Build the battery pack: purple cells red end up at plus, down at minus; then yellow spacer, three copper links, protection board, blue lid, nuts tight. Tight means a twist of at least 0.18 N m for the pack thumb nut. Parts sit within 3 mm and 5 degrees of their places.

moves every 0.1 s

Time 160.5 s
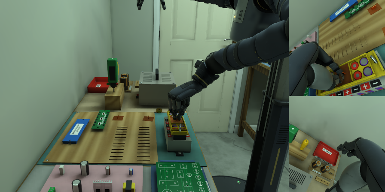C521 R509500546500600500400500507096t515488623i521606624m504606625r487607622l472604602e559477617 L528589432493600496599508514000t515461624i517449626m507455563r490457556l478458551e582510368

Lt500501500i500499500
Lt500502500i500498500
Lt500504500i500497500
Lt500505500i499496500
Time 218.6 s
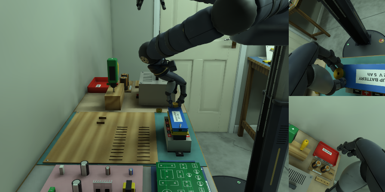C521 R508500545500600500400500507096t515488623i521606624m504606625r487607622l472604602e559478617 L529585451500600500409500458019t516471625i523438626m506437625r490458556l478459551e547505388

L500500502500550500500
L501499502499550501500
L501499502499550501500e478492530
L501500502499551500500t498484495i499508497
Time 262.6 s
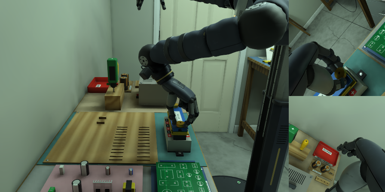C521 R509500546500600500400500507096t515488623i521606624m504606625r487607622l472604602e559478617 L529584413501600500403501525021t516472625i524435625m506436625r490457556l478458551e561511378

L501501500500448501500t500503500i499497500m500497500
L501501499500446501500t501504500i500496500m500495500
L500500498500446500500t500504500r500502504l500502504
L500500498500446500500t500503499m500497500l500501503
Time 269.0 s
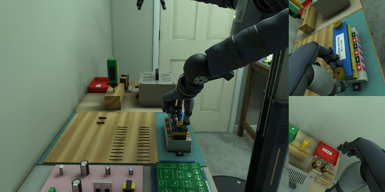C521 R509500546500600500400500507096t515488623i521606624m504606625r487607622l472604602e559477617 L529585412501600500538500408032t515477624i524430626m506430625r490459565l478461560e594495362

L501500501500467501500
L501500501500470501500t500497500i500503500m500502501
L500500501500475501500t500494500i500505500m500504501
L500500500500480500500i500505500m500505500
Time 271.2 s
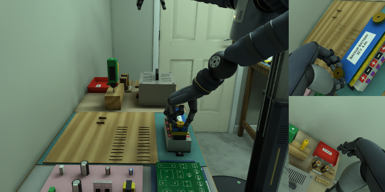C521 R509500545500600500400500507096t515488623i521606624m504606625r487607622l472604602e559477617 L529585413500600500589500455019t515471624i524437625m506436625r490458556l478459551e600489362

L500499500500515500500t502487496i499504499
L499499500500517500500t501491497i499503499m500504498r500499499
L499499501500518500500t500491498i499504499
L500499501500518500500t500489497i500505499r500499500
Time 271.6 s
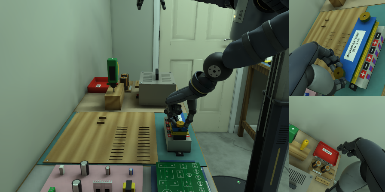C521 R509500545500600500400500507096t515488623i521606624m504606625r487607622l472604602e559477617 L529585412501600500575499434020t517471624i523436625m506437624r490457556l478459551e599489362

L500499501500520500500t500487497i500506499m500504499
L500499501500524500500t500486496
L500499501501528500500i499506498
L500499502501529500500t499486496m500505498
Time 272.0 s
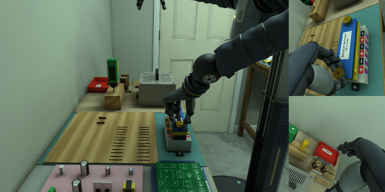C521 R509500545500600500400500507096t515488623i521606624m504606625r487607622l472604602e559477617 L529585412501600500547500412019t517471624i524436625m506437625r490457556l478459551e597492362

L500499502500536500500
L500499502500546500500
L500499502500551500500
L500499502500552500500
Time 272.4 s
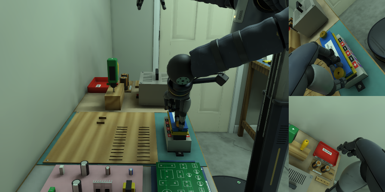C521 R509500545500600500400500507096t515488623i521606624m504606625r487607622l472604602e559477617 L529585412500600500483500402019t516471624i524436625m506437625r490457556l478459551e588501364

L500499502500552500500
L500499502499552499500e465520516
L501499502499552499500
L501499502499553500500e468510517
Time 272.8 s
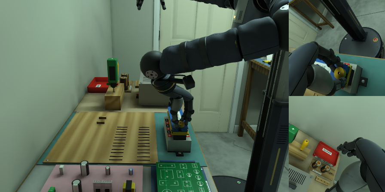C521 R509500545500600500400500507096t515488623i521606624m504606625r487607622l472604602e559478617 L528585413500600501425500434019t517471624i524436625m506438625r490457556l478459551e574510370

L501499502499553500500
L501499501498552500500t497486496
L501499501498552500500
L501499501499551500500t497488497i499505499m500503499e483499510
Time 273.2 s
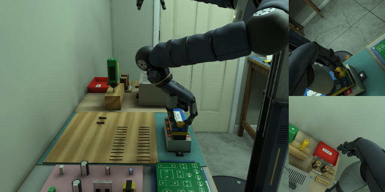C521 R509500545500600500400500507096t515488623i521606624m504606625r487607622l472604602e559477617 L528585413500600501401500514019t516470624i524436625m506437625r490457556l478459551e565513377

L501499501499540500500t499495499i500502500m500501500
L501499501499523500500t501501500i500499500m500499500e492493503
L501499500499494500500t501503500i500499500m500499500e496491500
L500500500499465500500t501504500i500498500m500497500
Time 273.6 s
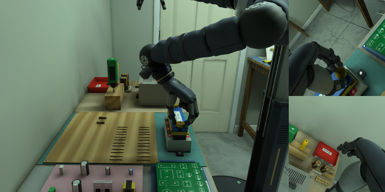C521 R509500546500600500400500507096t515488623i521606624m504606625r487607622l472604602e559477617 L529585413500600500404500528022t517472624i524434626m506436625r490457556l478459551e561510378

L500501499499450500500t500504500i500497500m500496500
L500501498500446500500t500504500i500497500m500496500
L500500499500446500500m500497500r500501502l500501501
L501499499500446500500t499501500m500497500r500503504l500501503
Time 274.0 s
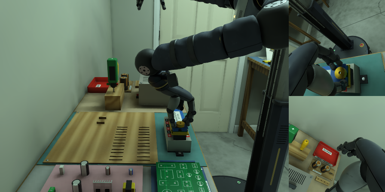C521 R509500545500600500400500507096t515488623i521606624m504606625r487607622l472604602e559477617 L528585413500600500413500450030t516476624i524431626m506432625r490458557l478459551e568510373

L501499499500446500500i500499500r500502506l500500505
L501500500500446500500t499500500r500501504l500500504
L501500500500446501500t499500500m501499500r500500502l501501502
L501500499500446501500r500500502l500500502
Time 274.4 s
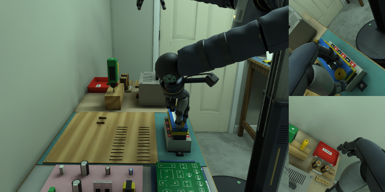C521 R509500546500600500400500507096t515488623i521606624m504606625r487607622l472604602e559477617 L528585413501600500476500403032t515477624i524430626m506430625r490459562l478460556e582504366

L501500499500446501500r500500502
L501500500500447501500r500500502l500500502
L501500501501456501500r500500502
L501500500500467501500r500500502
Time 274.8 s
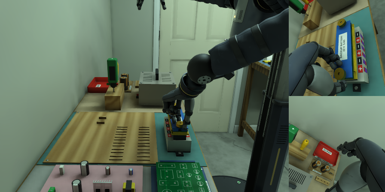C521 R509500546500600500400500507096t515488623i521606624m504606625r487607622l472604602e559477617 L528585413501600500545500411032t515477624i524430626m507430625r490460564l478460558e595494362

L501500500500473500500r500500502l501500501
L501500500500474500500t500498500i500503500m500501500l501501502
L501500501500476500500t500495500i500506500m500504500
L501500501500480500500
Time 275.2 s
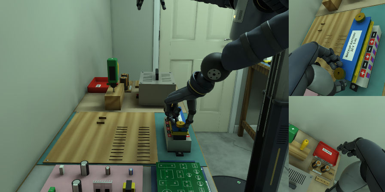C521 R509500546500600500400500507096t515488623i521606624m504606625r487607622l472604602e559477617 L529585413500600500574500433026t515474624i524434626m507432625r490460566l479461560e599490362

L500500501500482500500t500496500i500506500m500504500
L500500500500482500500t500496500i500506500m500504500
L500499500500482500500t500501500i500506500m500504500
L500500500500482500500t500499500i499502500m499500500
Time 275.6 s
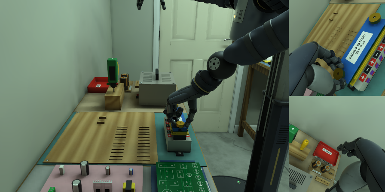C521 R509500546500600500400500507096t515488623i521606624m504606625r487607622l472604602e559477617 L529585413501600500589500454021t515473625i525439626m507434626r490460566l479461560e600489362

L499500500500486501500t501493498i499503498m499503498r500500499l500500499
Lt502486497i498505498m499505498r500500497l500500497
Lt502484496i499506498m500506498l501500497
Li499506498r500500497
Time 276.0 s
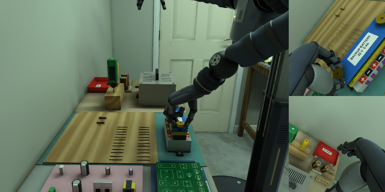C521 R509500546500600500400500507096t515488623i521606624m504606625r487607622l472604602e559477617 L529585413500600500593500462019t515471624i524439626m506435625r490460563l479461557e600489362

L499499499i499508498m500507498r500500497l501499497
L499499499500505500500
L500500500500512499500r500500497
L500500500500516499500m500506498r500500497l500500498
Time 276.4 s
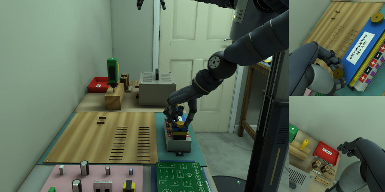C521 R509500546500600500400500507096t515488623i521606624m504606625r487607622l472604602e559477617 L529585413500600500589500455018t516471624i524440626m506436625r490460561l479460555e600489362

L500500499500517500500t499488496i498506497m500505498l500500498
L500500499500518501500t499490497i499505498m500504498r500499497l500500498
L500500500500518500500l500499498
L499500500500520500500t498488497i499507498m500505498
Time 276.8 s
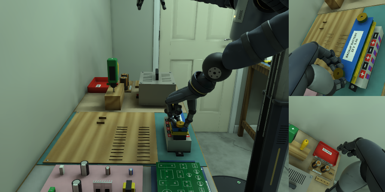C521 R509500546500600500400500507096t515488623i521606624m504606625r487607622l472604602e559477617 L529585413501600500572500431018t516471624i524439625m506436625r490459557l479459552e599489362

L499499500500523500500t498487496r500499499
L499499500500525500500i498507498l500499499
L499499500500525501500t498486496i498508498m500506498r499499499
L499499500500531501500r499499499
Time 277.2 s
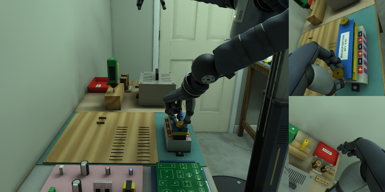C521 R509500546500600500400500507096t515488623i521606624m504606625r487607622l472604602e559477617 L529585413500600500543500410018t516471624i524439626m506436625r490458556l478458551e596492362

L499499501500542500500r499499499
L498499501500550500500
L498500501500553500500e467528511
L498499501500553500500
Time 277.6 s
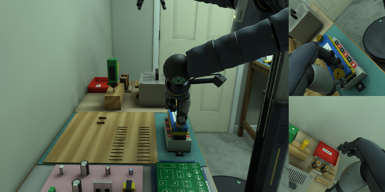C521 R509500545500600500400500506096t515488623i521606624m504606625r487607622l472604602e559477617 L529585412500600501472500404018t516471624i524440626m506436625r490457556l478458551e587503365

L499499501499553500500
L499499502499553500500
L499499502499553499500e465513518
L499499502499553499500
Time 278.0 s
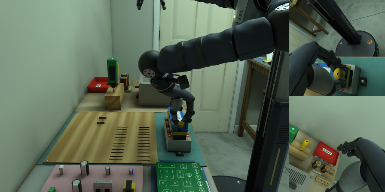C521 R509500545500600500400500507096t515488623i521606624m504606625r487607622l472604602e559477617 L529585412500600501413501451018t516471624i524440626m506436625r490457556l478458551e573511371

L499499503499554500500t497485496
L499499503499554500500
L499499503499553500500e483502511
L500499503499544500500t498493498i499504499m500502499
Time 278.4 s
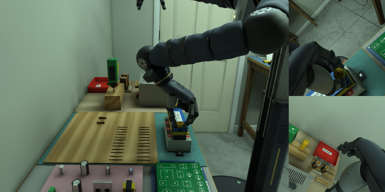C521 R509500545500600500400500507096t515488623i521606624m504606625r487607622l472604602e559477617 L528585412500600500403500526018t516471624i524439626m506436625r490457556l478458551e563513377

L500499503499529500500t500501500i500501500m500501500e490493504
L501500503499505501500t500502500i500499500m500499500
L500500502499476501500t499503500i500498500m500497500
L500500501500457500500t499504500i499497499m500496500
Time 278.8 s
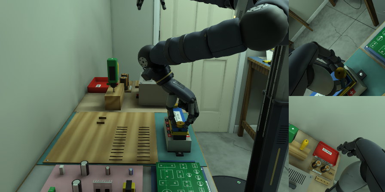C521 R509500546500600500400500507096t515488623i521606624m504606625r487607622l472604602e559478617 L529585413500600499402500517024t516473625i525436627m506434625r489457556l478458551e562512378

L500500500500450500500t499505500i500492499m500495500r500501502l500501501e514495490
L500500500500449500500t499503500i499492499r501503503l501502505
L500500500500450500500i499495499r500502506l500501504
L501500499500451500500i499499500r500501504l501502504
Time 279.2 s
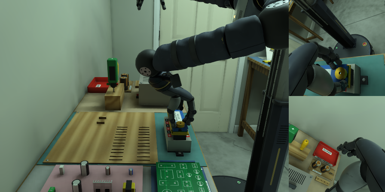C521 R509500546500600500400500507096t515488623i521606624m504606625r487607622l472604602e559477617 L528585413501600500416501446033t516477625i524429625m506430625r490460560l478460555e569510373

L501499499500450500500i500501500r500500503l500501504
L501500499500450500500r500500502l501501504
L500500499500450501500i500501500r500500502
L500500500500450501500r500500502
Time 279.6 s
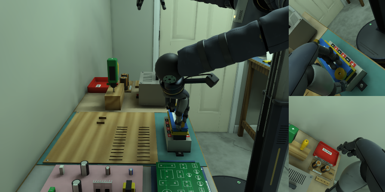C521 R509500545500600500400500507096t515488623i521606624m504606625r487607622l472604602e559477617 L528585413501600500476500403033t515477625i524429625m506430625r490460563l479461559e582504366

L501500500500451500500r500500502l500500501
L501500500500452500500r500500502
L502500500500454501500r500500502
L502500500499459501500
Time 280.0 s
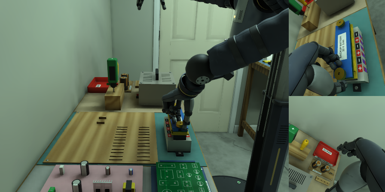C521 R509500546500600500400500507096t515488623i521606624m504606625r487607622l472604602e559477617 L529585412501600500544500410032t515477625i524430625m506430625r490460566l478461559e595494362

L501500500500470501500
L500500501500478501500
L501500501500482500500
L501500501500482500500
